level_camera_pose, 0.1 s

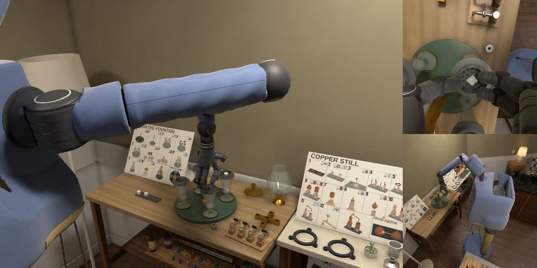R -8 728 1302, 0 100 0, -55 -1 -83, 24, tips 0 -24 159, 15 22 160, -15 22 160. Base. Camera 891, -2 35 94, 100 6 0
R498682575500600500445499417024t500500500i500500500m500500500 B500500500

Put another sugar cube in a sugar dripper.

R498679575500600499445499417024
